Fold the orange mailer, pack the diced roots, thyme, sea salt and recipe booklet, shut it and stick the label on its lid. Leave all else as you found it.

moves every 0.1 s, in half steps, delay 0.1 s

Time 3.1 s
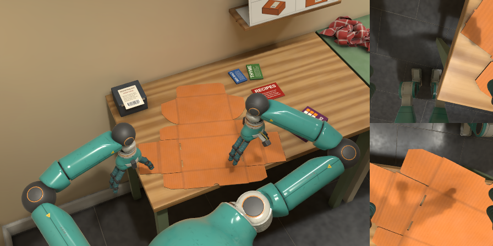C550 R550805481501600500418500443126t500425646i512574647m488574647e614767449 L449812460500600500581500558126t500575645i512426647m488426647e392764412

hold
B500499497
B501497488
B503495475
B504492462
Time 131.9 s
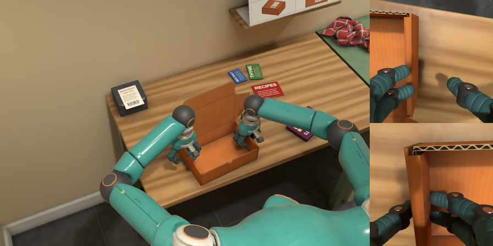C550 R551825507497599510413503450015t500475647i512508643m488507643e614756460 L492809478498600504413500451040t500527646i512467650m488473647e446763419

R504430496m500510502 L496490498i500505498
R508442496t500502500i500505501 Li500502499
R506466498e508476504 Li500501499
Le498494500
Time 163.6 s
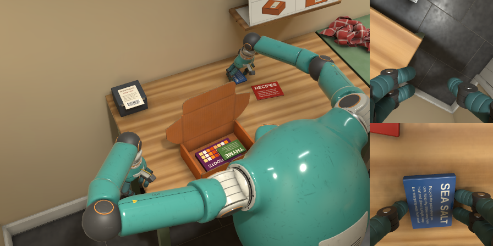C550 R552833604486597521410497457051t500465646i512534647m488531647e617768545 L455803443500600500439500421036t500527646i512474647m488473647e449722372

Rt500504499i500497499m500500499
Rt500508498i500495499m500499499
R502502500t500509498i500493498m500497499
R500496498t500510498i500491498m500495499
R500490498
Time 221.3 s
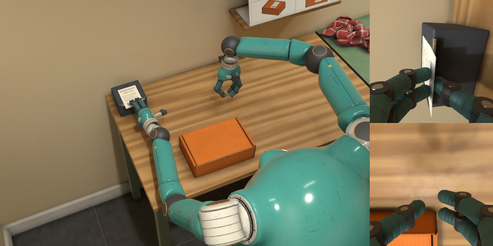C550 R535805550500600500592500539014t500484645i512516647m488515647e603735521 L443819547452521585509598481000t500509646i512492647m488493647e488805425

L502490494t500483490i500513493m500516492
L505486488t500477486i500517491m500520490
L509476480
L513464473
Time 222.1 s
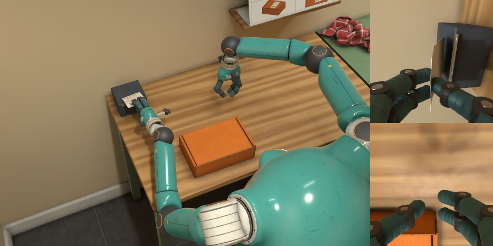C550 R535805550500600500592500539014t500484645i512516647m488515647e603735521 L447807537452521585509598481000t500507644i512494645m488496646e484808416

L500500500
hold
L502498498
L517484479e493504482
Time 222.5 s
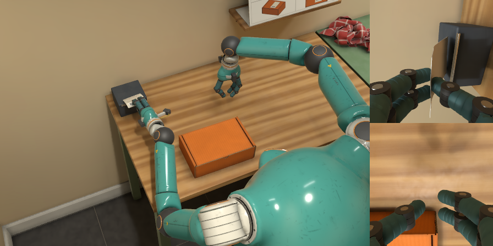C550 R535805550500600500592500539014t500484645i512516647m488515647e603735521 L447806537452521585509598481000t500507644i512494645m488496646e484809415

L536472460e497514466
L570468443500502500500
L601470434498502500500
L619474435498502500500
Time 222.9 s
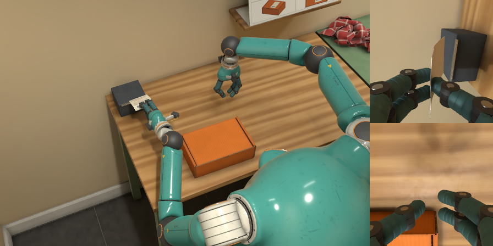C550 R535805550500600500592500539014t500484645i512516647m488515647e603735521 L458801527453521585509598480000t500507644i512494645m488496646e484812408

L628484447498502500500
L635494470e576528495
L642498496e585518514
L643502512500500500500e593510526
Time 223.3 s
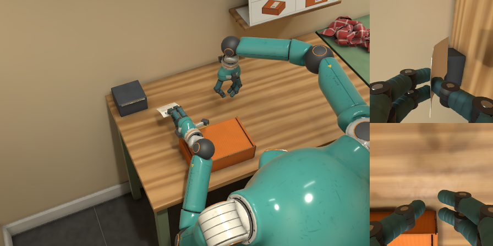C550 R535805550500600500592500539014t500484645i512516647m488515647e603735521 L486798518454522586508597479000t500506644i512494645m488496646e498819403

L639504516e593504528
L613504515e573500523
L583502511e553496518
L542500506
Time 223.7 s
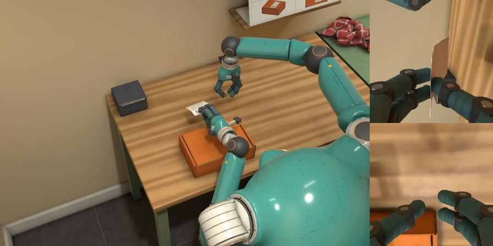C550 R535805550500600500592500539014t500484645i512516647m488515647e603736521 L513798520454522586508597479000t500506644i512494645m488496646e516821408

L514500501
hold
L500500500
B499500500
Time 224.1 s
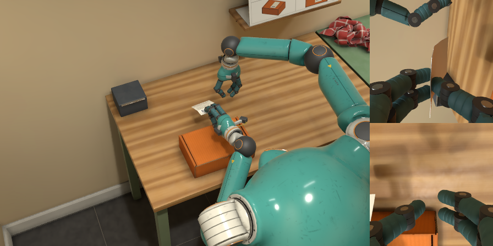C550 R535805550500600500592500539014t500484645i512516647m488515647e603735521 L516798520454522586508597479000t500506644i512494645m488496646e520820409

B490500500
B476499500
B461499500
B450499500
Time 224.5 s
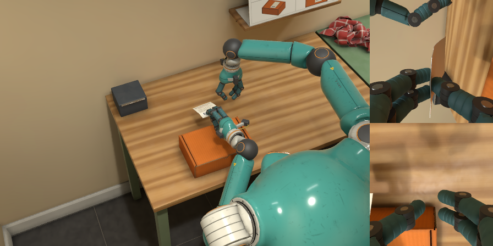C550 R538805545501600499592500539014t500484645i512516647m488515647e605735517 L519799516454523586508597479000t500506644i512494645m488496646e522820405

B448499500
B454499500
B468499500
B486499500
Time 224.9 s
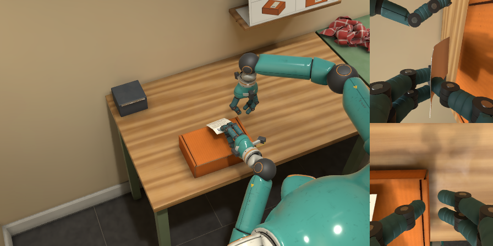C550 R550804526500600500592500539014t500484645i512516647m488515647e616735499 L531798496454522586508598480000t500506644i512494645m488496646e533820387

hold
hold
hold
hold
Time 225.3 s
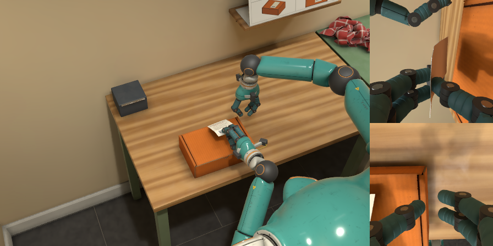C550 R550805526500600500592500539014t500484645i512516647m488515647e618735496 L531799496454523586508597479000t500506644i512494645m488496646e535820384

hold
hold
hold
L500514500
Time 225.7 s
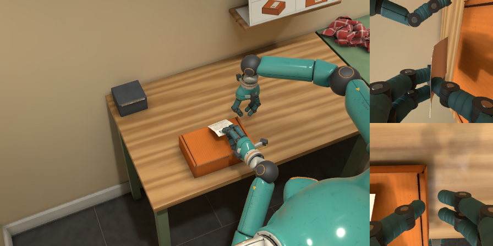C550 R550805525500600500592500539014t500484645i512516647m488515647e618735496 L531798496454522586508597479000t500506644i512494645m488496646e535820384

R496500496 L502528498
R467504485500502500500 L502540498
R435510475500504500500 L502544498498500498500
R408516462 L502542494496500496500
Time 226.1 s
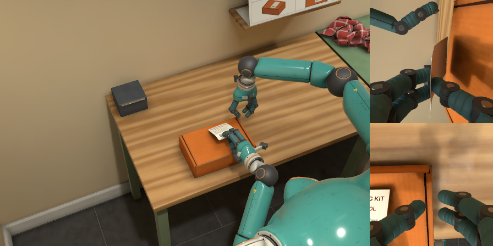C550 R546805523500600500592500539014t500484645i512516647m488515647e616736495 L532804495454522586508597479000t500506644i512494645m488496646e535821382

R404522454 L502534492494500496500
R418526455 L504524492490500496500
R441530466 L504516492488500497500
R467532481 L502510496
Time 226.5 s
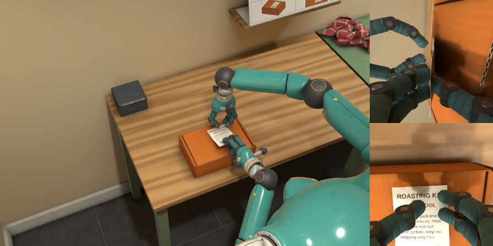C550 R527810515500600500593500538014t500484645i512516647m488515647e597741488 L532811494454529584511596473000t500506644i512494645m488496646e536822379

R488534493
R498528498
R500524498
R500524500
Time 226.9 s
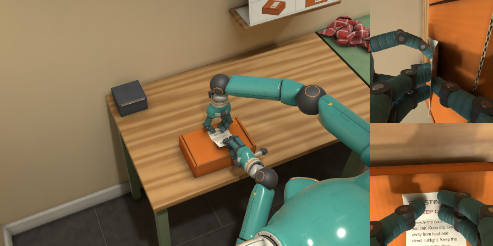C550 R524814513500600501593500538013t500484645i512515646m488515647e592744485 L532811493454531584511595471000t500506644i512495645m488495646e536822379

R500524500
Rt500499501i500500501 L500504500
R500524500
Lt500485491i500511495m500515493
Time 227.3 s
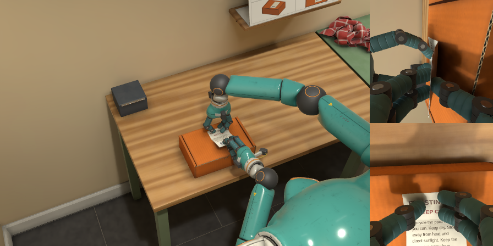C550 R524814513500600501593500538013t500485645i512515646m488515646e592744484 L532812493454531583511595471000t500506644i512494645m488495647e536822379

Lt500495498i500504499m500505498
Rt500498501 L500502502t500501500i500499500m500499500
L500498502500500498500t500502500i500498500m500498500
L498496502498500498500t500504500i500497500m500497500
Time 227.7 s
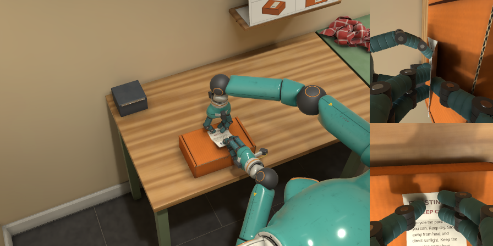C550 R524814513500600501593500538013t500485645i512515646m488515646e592744485 L532812493454531583512595471000t500507645i512493646m488493647e537822379

Ri500500502 L498492502498500498500t500505500i500496500m500496500
L500492502496500498500t500515500i500488500m500486499
Rt500497502m500500501 L500492500t500516500i500489501m500488500
L500494500498500498500t500515500i500491501
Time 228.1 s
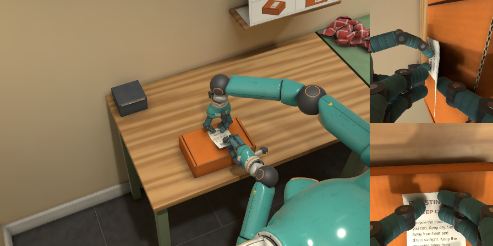C550 R524814513500600501593500538013t500485645i512515646m488515646e592744485 L533811493455535582513594468014t500517645i512486646m488486647e537821380

L500500496t500510499
L502502494498500500500t500508499m500498500
L504504492496500500500
L505504488t500504500i500499500
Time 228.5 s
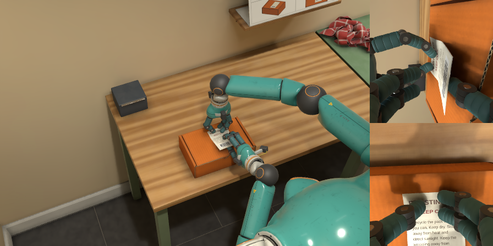C550 R524814513500600501593500538013t500485645i512515646m488515647e592744485 L533809493455535582514593467029t500526645i512480647m488479647e538821381

Rt500496501 L505504484496500498500t500503500
L507506482t500501500
L507504480e499504488
L509504478t500499499
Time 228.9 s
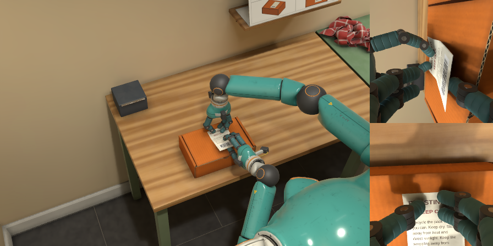C550 R524814513500600501593500538013t500484645i512515646m488515647e592744485 L533810491455536582514593466031t500527646i512479647m488479647e538821380

L511502476496500498500t500499499
L513500473494500498500t500498499
Rt500496502i500503503m500502501 L517494469494500496500
Ri500504502m500503501 L517492467t500497498
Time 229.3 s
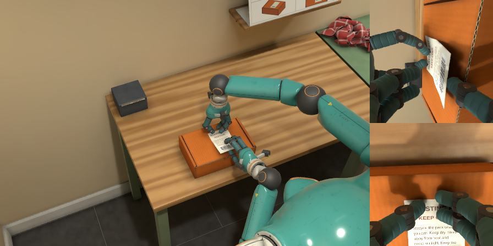C550 R524814513500600500593500538011t500484645i512512646m488513646e592744485 L534810487455538581514592464030t500526646i512479647m488479647e538822378

Rt500496502 L511496480496500498500t500496498
Ri500506503m500504502 Lt500497500
Ri500507503
Ri500507503m500505502
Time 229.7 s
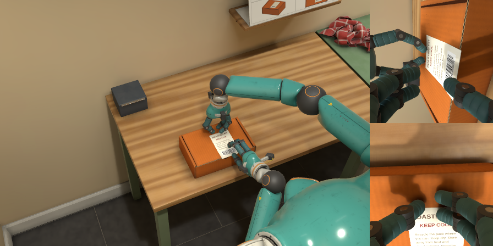C550 R524814513499600501593500538011t500484645i512512646m488513646e592744485 L537809483456540580515591462026t500522645i512479647m488479647e540823376

Ri500508503
hold
Ri500509503m500506502 L496502504
Ri500510503 L496504506
hold
R504524504498500498500i500510503m500506502
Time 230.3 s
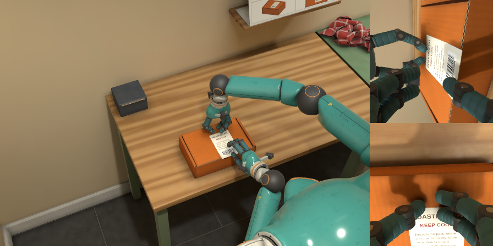C550 R524814513499600501593500538011t500484645i512512646m488514646e592744485 L536809484456540580515591462026t500522645i512479647m488479647e540822376

Rt500495502i500511503m500506502 L498502502
Rm500507502
Ri500512503 L498506502496500498500
L500514500490500496500e492498510
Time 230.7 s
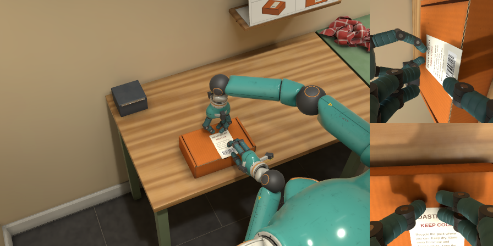C550 R524814513499600500593501538011t500485645i512513646m488514646e592745485 L536809484456541580515591462026t500522645i512479647m488479647e540822376

Rt500494502i500512504m500507503 L502522502486500493500e483496519
L500530504484500493500e483494521
Rt500493502 L496530508484500493500e493494520
Ri500512504e498504498 L493522514486500495500e499494520
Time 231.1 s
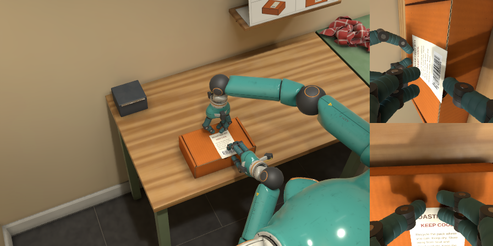C550 R524814513499600500593501538012t500485645i512514646m488515646e592745485 L536814484458551575519586453026t500522645i512479647m488479647e538822379

L495512514490500496500
L496502510
Rt500494502i500512504 L498496506
Rm500508503 L498492504
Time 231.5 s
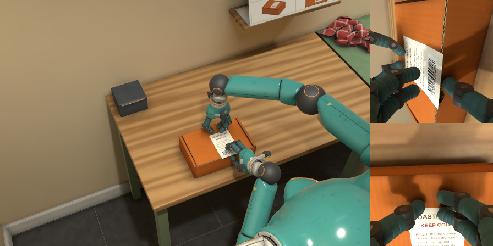C550 R524814513499600501593500538013t500484645i512514646m488514646e592744484 L536816485459556572521583448026t500522645i512479647m488479647e538821383

Ri500513504 L498490504
L498490504
L498490504
L498492504
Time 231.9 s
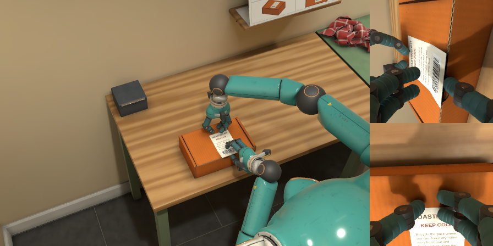C550 R524814513499600501593500538013t500484645i512514646m488514646e592744484 L535813486459556572521583448027t500523646i512479647m488479647e538820384

Ri500513505m500508504 L498496504
Rm500509504 L498500504
hold
Ri500513504
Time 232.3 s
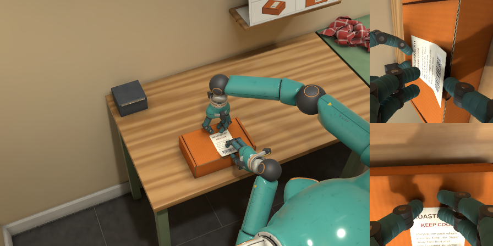C550 R523814513499600501593500538016t500481646i512515647m488515647e592743484 L535812486459556572521583448027t500523646i512479647m488479647e538820385

Rt500498501 Lt500498500
L498500504
Rt500499501 L498496504
L498494506
Rt500500501 L496494510498500498500
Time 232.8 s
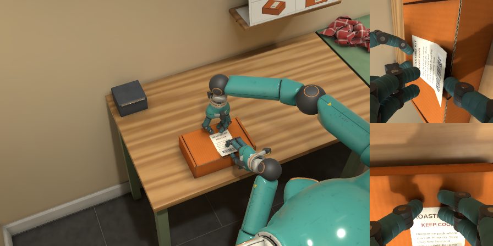C550 R523814513499600501593500538016t500481646i512515647m488515647e591743484 L535811486459556572521583448027t500523646i512479647m488479647e538820385

Rm500508502 L495496514496500498500t500497499
Rt500501500 L495496516496500498500t500495499
L493496518
Ri500512503 L491498520498500498500t500492498
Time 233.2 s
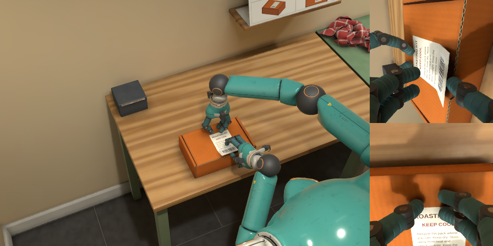C550 R523814513499600501592501538016t500482647i512516647m488516647e591743484 L535811487460559570523580445031t500527647i512479647m488479647e539819388

Rt500501499 L489498520498500498500t500490498
Rm500506502 L489500520498500500500t500489497
L489500518t500487497
Ri500510503m500505502 L491500516502498502500t500486497
